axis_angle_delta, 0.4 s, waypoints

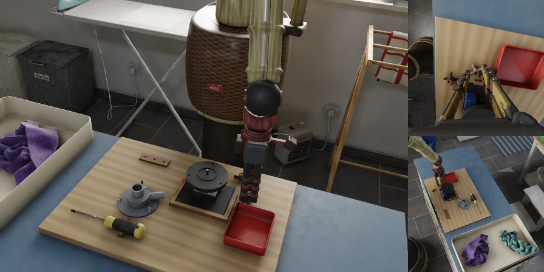R 561 268 53, 0 0 -100, 95 32 0, 30. Camera 1292 459 759, -74 -33 -59, -44 90 4

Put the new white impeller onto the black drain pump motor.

position: 0.0 0.1 0.0; gripper: 0.0
